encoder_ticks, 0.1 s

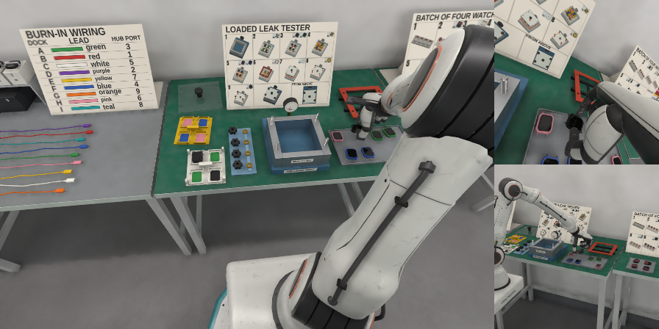R joints 36 16 113 26 18 -44, 582 -313 43, 1 0 -100, 92 -39 1, 17, tips 24 39 155, 24 92 156, 9 63 90, -14 59 80, -31 59 73. Torso joints 416. Base. Head -6 54. Camera 14 147 673, 59 -6 -81, -10 -99 0
2455,2235,3336,2342,2255,1547,17,24,39,155,24,92,156,9,63,90,-14,59,80,-31,59,73,416,0,0,2048,1980,2661

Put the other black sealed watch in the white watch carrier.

2425,2177,3360,2160,2268,1774,2,25,47,153,25,84,153,9,64,89,-14,61,80,-31,60,72,416,0,0,2048,1979,2661
